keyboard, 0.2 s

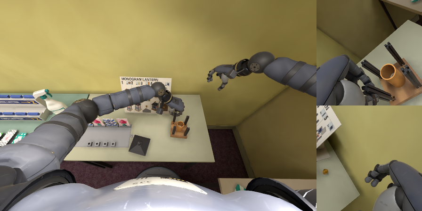R 299 465 444, 0 100 0, -47 0 88, 55, tips 15 12 124, 24 82 126, 7 82 125, -10 40 66, -21 39 59. L 103 621 344, 1 100 0, -99 1 11, 3, tips 15 -32 125, 16 -56 125, 7 -45 63, -10 -43 56, -22 -42 51. Base. Camera 756, 0 84 55, 100 0 0

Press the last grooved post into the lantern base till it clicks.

L> f3 s2 x3
